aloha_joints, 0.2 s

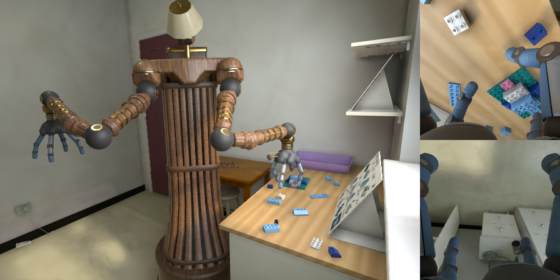R joints 17 64 75 123 -75 -115 -144, 230 -702 286, 0 0 -100, 98 17 0, 195, tips 0 -110 179, 109 0 179, 0 109 179, -109 0 179. L joints -22 62 116 135 -52 -93 -63, 289 510 74, 0 1 -100, -57 -82 -1, 74, tips 0 47 179, 145 0 158, 0 -47 178, -145 0 158. Torso joints 370. Base. Camera 1487 -11 566, -98 8 -20, 9 100 -4
[-0.382, 1.083, 2.032, 2.353, -0.905, -1.623, -1.108, 0.38, 0.000, 0.047, 0.179, 0.145, 0.000, 0.158, 0.000, -0.047, 0.178, -0.145, 0.000, 0.158, 0.299, 1.125, 1.317, 2.154, -1.304, -2.012, -2.508, 1.00, 0.000, -0.110, 0.179, 0.109, 0.000, 0.179, 0.000, 0.109, 0.179, -0.109, 0.000, 0.179, 0.370, 0.000, 0.000, 0.000]

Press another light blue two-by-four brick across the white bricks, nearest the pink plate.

[-0.518, 1.151, 2.067, 2.345, -0.925, -1.551, -0.985, 0.38, 0.000, 0.047, 0.179, 0.145, 0.000, 0.158, 0.000, -0.047, 0.178, -0.145, 0.000, 0.158, 0.299, 1.125, 1.317, 2.153, -1.304, -2.013, -2.509, 1.00, 0.000, -0.110, 0.179, 0.109, 0.000, 0.179, 0.000, 0.109, 0.179, -0.109, 0.000, 0.179, 0.370, 0.000, 0.000, 0.000]
